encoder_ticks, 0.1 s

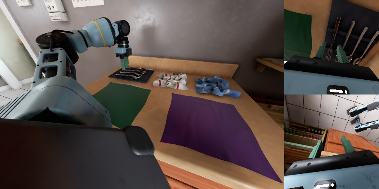R joints 139 41 -65 114 -66 115 -172, 418 -184 1005, 0 -1 -100, -96 29 0, 60. L joints 59 112 -17 77 110 -102 -61, 343 682 977, -1 -2 -100, 67 74 -2, 36. Torso joints 262. Base. Head 66 35. Camera 193 81 1180, 34 75 -57, 91 -41 0
3626,2511,1306,3345,1303,3362,88,60,2714,3322,1854,2926,3295,889,1356,36,262,0,0,2048,2797,2441

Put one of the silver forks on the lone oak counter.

3627,2511,1306,3345,1303,3362,88,60,2714,3320,1853,2928,3293,892,1359,36,262,0,0,2048,2797,2440
